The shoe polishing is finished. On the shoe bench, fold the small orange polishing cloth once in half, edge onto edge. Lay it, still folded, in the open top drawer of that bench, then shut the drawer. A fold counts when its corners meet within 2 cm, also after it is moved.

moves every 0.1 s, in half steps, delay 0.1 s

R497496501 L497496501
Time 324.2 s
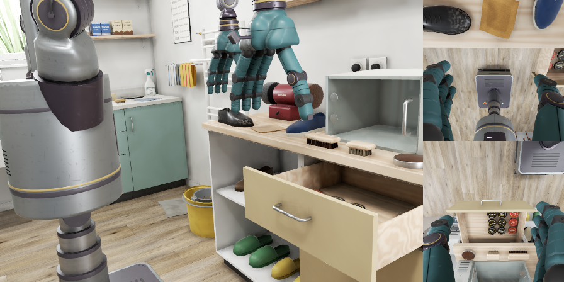C513 R538531489500600500449499586201t500381732i537616735m500616735r463616735e464362472 L520532637499600500551500414202t500620732i537383734m500383734r463383734e434375620

R498496506500502500500t500506500i500494500m500494500r500494500 L491496505
R497498512500504500500t500511500i500489500m500489500r500489500 L485496511
R496498524500508500500t500511500i500489500m500489500r500489500 L472496525
R497500538500514500500t500509499i500489499m500489499r500489499 L460496540
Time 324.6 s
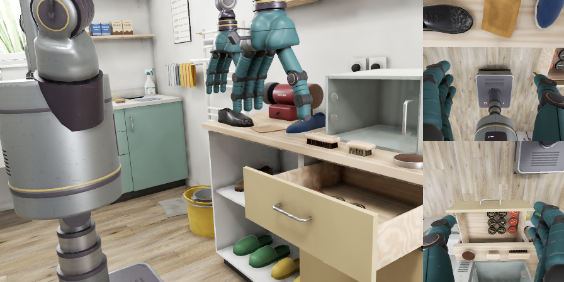C513 R539532491499600500451499587190t500389733i537607735m500607735r463607735e465362473 L518532639499600500551501414202t500620732i537383734m500383734r463383734e433375621

R499502554498520499500t500507499i500489499m500489499r500489499 L445496553
R499504569498524499500t500506500i500489500m500489500r500489500 L434494564
R501504581498528499500t500507500i500488500m500488500r500488500 L428494568
R502504588500532500500t500508500i500487500m500487500r500487500 L426494569
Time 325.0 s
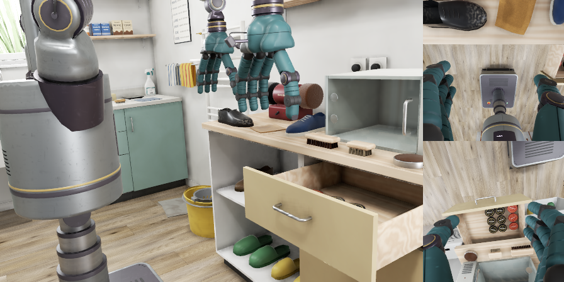C513 R539533506499600499469500595165t500399732i537592735m500592735r463592735e469363479 L504531653500600500551500414202t500620732i537383734m500383734r463383734e423370629

R503506592500534500500t500508500i500488500m500488500r500488500 L427494567
R502506594500534500500t500509500i500488500m500488500r500488500 L428494568
R501506596500534500500t500509499i500488500m500488500r500488500 L428494568
R501506596500534500500t500510499i500488500m500488500r500488500 L428494570
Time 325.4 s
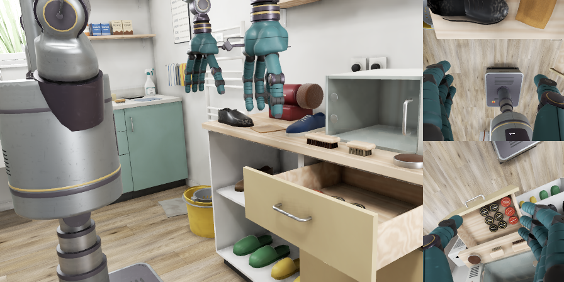C513 R540535526498600498496502600139t500409732i537577734m500577734r463577734e476365490 L489531667500600500551500414202t500620732i537383734m500383734r463383734e414366636

R501506596501534498500t500511500i500488500m500488500r500488500 L426496569
R502506594501534498500t500511500i500488500m500488500r500488500 L426496569e463498537
R502506594501532498500t500512500i500488500m500488500r500488500 L426494569
R501506596503532499500t500512500i500488500m500488500r500488500 L428494570
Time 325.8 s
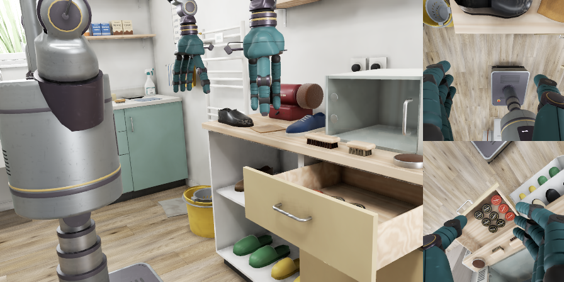C513 R541537544498600497519503598116t500419732i537564734m500564734r463564734e480367500 L475530680500600500551500414202t500620732i537383734m500383734r463383734e406364642

R502506594503534499500t500512500i500488500m500488500r500488500 L428496568
R503506592500534500500t500511500i500488500m500488500r500488500 L429496566
R502506594500534500500t500512500i500488500m500488500r500488500 L434494559
R502508594501534498500t500512500i500488500m500488500r500488500 L444494552
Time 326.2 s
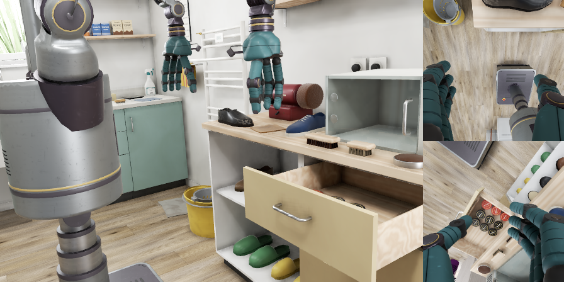C513 R542539564497600497544504590088t500432732i537550735m500550735r463550735e484371514 L460530694500600500551499414202t500620732i537383734m500383734r463383734e396363648

R503508592501534498500t500512500i500488500m500488500r500488500 L458496539
R503506592503534499500t500512500i500488500m500488500r500488500 L472496525
R505506593503534499500t500512500i500488500m500488500r500488500 L484496513
R504508590501534498500t500512500i500495500m500495500r500495500
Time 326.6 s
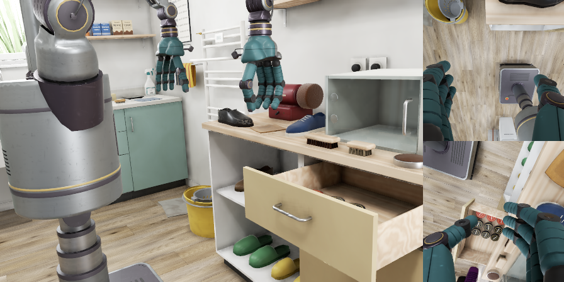C513 R542541585496600497567505574060t500446732i537535735m500535735r463535735e487376530 L452530702500600499551499414202t500620732i537383734m500383734r463383734e391363652

R504508590502534496500t500512500i500495500m500495500r500495500
R503506592502534496500t500512500i500497500m500497500r500497500
R504508590501532498500t500512500
R504510590503532499500t500503500i500499500m500499500r500499500
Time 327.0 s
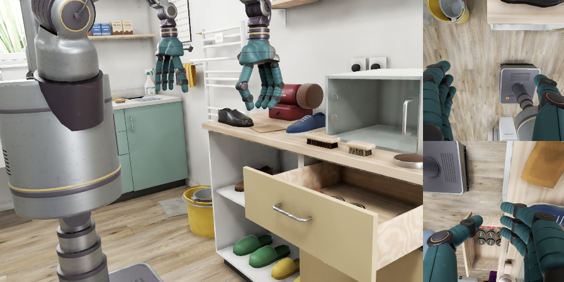C513 R543544605495600497584506554040t500460732i537529735m500529735r463529735e487382546 L452530703500600500551500414202t500620732i537383734m500383734r463383734e391363652

R502516588503528499500t500505498i500496499m500496499r500496499
R504520584502524496500t500503500i500499500m500499500r500499500
R504528580502518496500t500505500
R503534575503514497500t500503501i500501501m500501501r500501501
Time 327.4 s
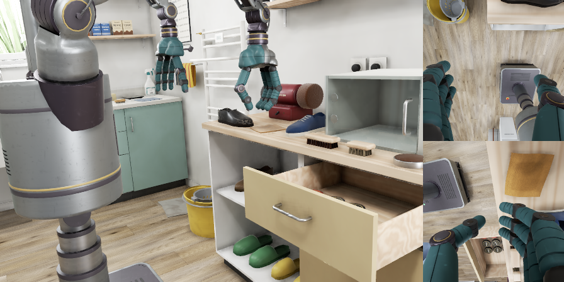C513 R544548625494600497594506535032t500466731i537526734m500526734r463526734e487392561 L452530703500600500551500414202t500620732i537383734m500383734r463383734e391363652

R503544571503508497500t500501500i500499500m500499500r500499500 L499496497
R503550566503504497500t500508497i500496498m500496498r500496498
R503550560t500502500i500501500m500501500r500501500
R504546554
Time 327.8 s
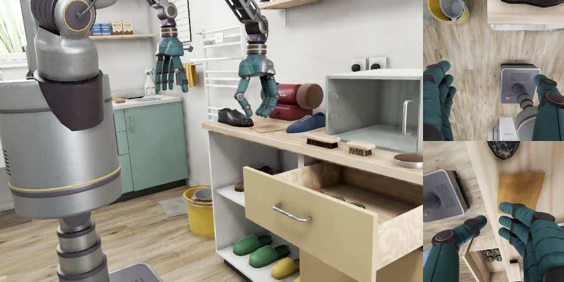C513 R544560642494600496596507529025t500471730i537525733m500525733r463525733e488409577 L452530703500600500551500414202t500620732i537383734m500383734r463383734e391363652

R503540545
R501532533
R502520522
R501512513
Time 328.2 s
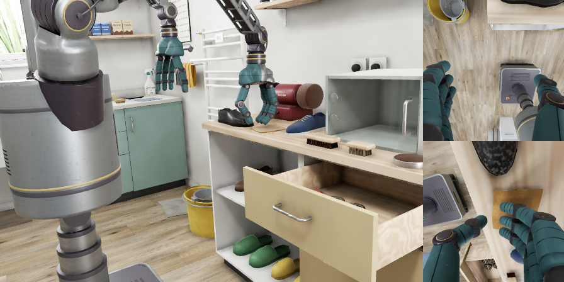C513 R545567651494600497596506529029t500470732i537528735m500528735r463528735e488417582 L452530703499600500551500414202t500620732i537383734m500383734r463383734e391363651

R500506506
hold
hold
hold
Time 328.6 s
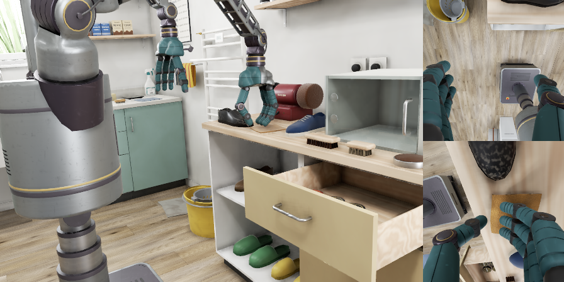C513 R545569652495600498596505529029t500470732i537528735m500528735r463528735e488419583 L452530703499600500551500414202t500620732i537383734m500383734r463383734e391363652

hold
hold
R500494496 L500492496
R500492496
L498494495
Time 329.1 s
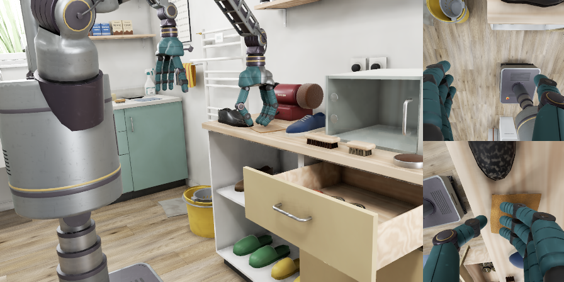C513 R545569652495600498595505529029t500470732i537528735m500528735r463528735e488419583 L452530703499600500551500414202t500620732i537383734m500383734r463383734e391363651

L498496495
hold
hold
R498500495
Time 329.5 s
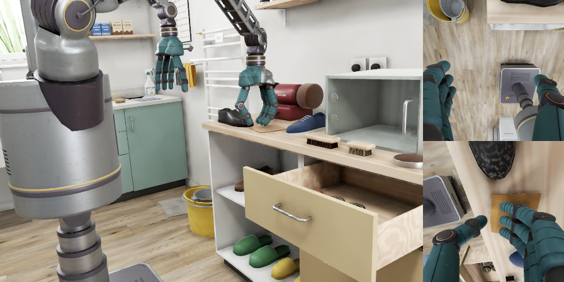C513 R545568652495600498595505529029t500470732i537528735m500528735r463528735e488419583 L452529702499600500551500414202t500620732i537383734m500383734r463383734e391363651

R499504493
R500506494
R500506494502498501500
R500506494
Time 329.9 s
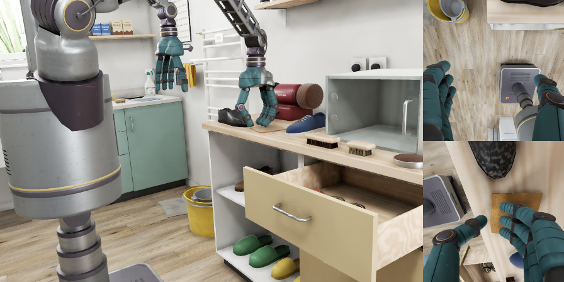C513 R545570651495600498595505530029t500470732i537528735m500528735r463528735e489419582 L452529702499600500551500414202t500620732i537383734m500383734r463383734e391363651

R499506493
R498506495
R499506497
R499504497
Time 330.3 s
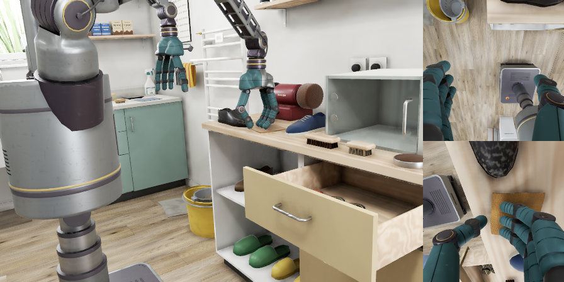C513 R545572651495600499595505530029t500470732i537528735m500528735r463528735e489420582 L452529702499600500551500414202t500620732i537383734m500383734r463383734e391363651

R499504497
R499504497
R499506497
R499506497
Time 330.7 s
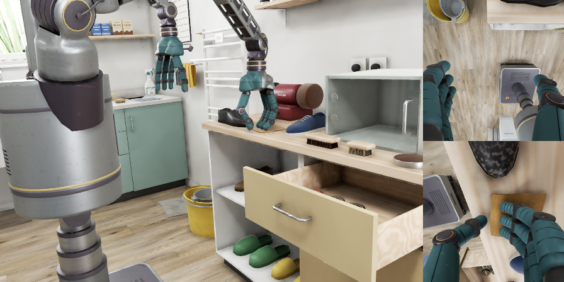C513 R545574651495600499595505530029t500470732i537527734m500527734r463527734e489421583 L452529702499600500551500414202t500620732i537383734m500383734r463383734e391363651

R499496497
hold
hold
hold
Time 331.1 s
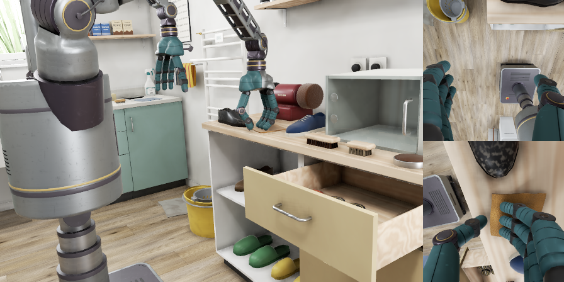C513 R545573651495600499595505530029t500470732i537527734m500527734r463527734e489421582 L452529702499600500551500414202t500620732i537383734m500383734r463383734e391363651

hold
hold
R495498496500498500500
R479500483501488498500
R461502469502480494500
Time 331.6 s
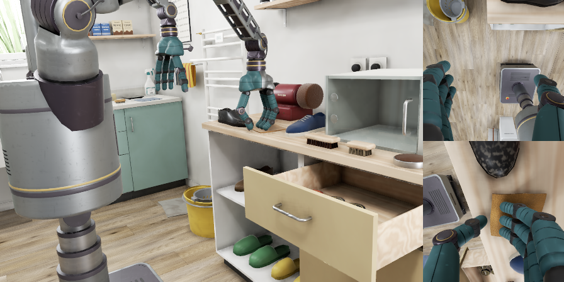C513 R545574651495600499595505532029t500470732i537528735m500528734r463528735e489421582 L452529702499600500551500414202t500620732i537383734m500383734r463383734e391363651

R451504462505476487500m500501500
R449506461508476480500
R455508468510484476500
R467510475513492475500
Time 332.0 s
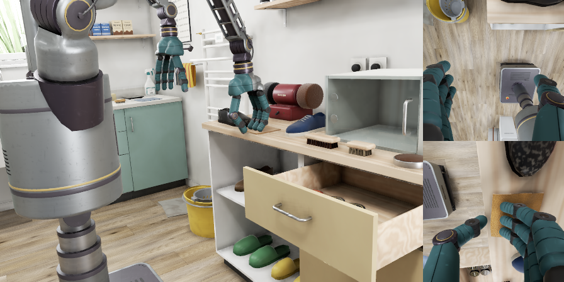C513 R536575644508600505588490547031t500470732i537528735m500529734r463528735e484407580 L452529702499600500551500414202t500620732i537383734m500383734r463383734e391363651

R475510483513498473500m500499500
R476512484513500473500
R476512484513498473500
R476512484513498473500m500498500
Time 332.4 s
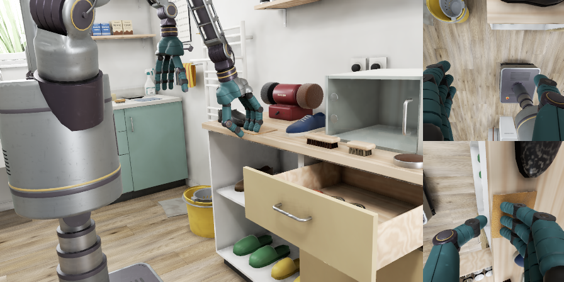C513 R532577642528594518582467546031t500470732i537528735m500529735r463529735e468397587 L452529702499600500551500414202t500620732i537383734m500383734r463383734e391363651

R478512484514500471500i500499500r500498500
R482512486514500471500m500497500r500497499
R486512488513498469500
R488512488515500469500r500496499
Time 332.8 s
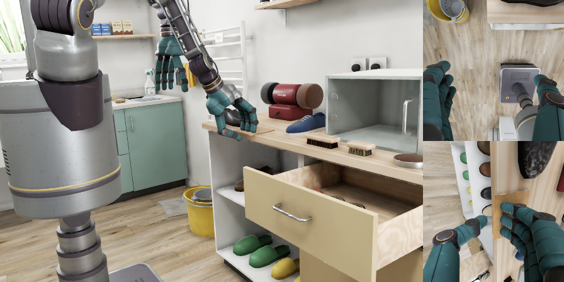C513 R528579639547583530572445542030t500470732i537528735m500529735r463529735e445402604 L452529702499600500551500414202t500620732i537383734m500383734r463383734e391363651

R487512490515500469500e383606577
R489512489514500471500m500497499e395610565
R494506493508500480500i500499499
hold
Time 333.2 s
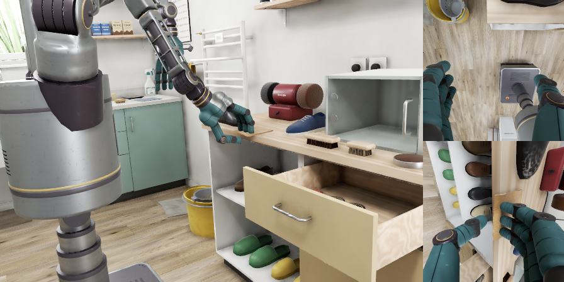C513 R526581638562569539559427535030t500470732i537528735m500528735r463528735e423421619 L452529702499600500551500414202t500620732i537383734m500383734r463383734e391363651

hold
R500500496
hold
R499498497i500500501
Rt500502500i500498501m500497500r500496500
